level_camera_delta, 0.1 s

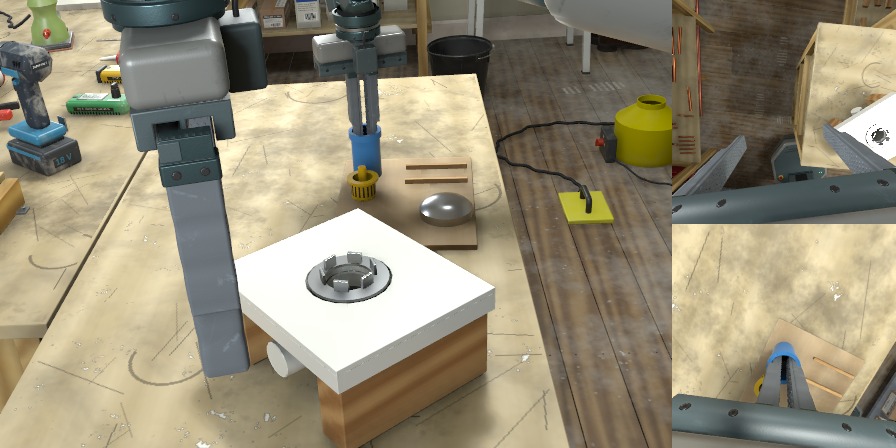R 3 546 1207, 0 100 0, 98 0 21, 10. L -94 283 434, 0 100 0, -18 0 98, 128. Base. Camera 613, -4 50 87, 100 8 0

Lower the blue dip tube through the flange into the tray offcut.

R500482498500500500503 L500500500 B500500500
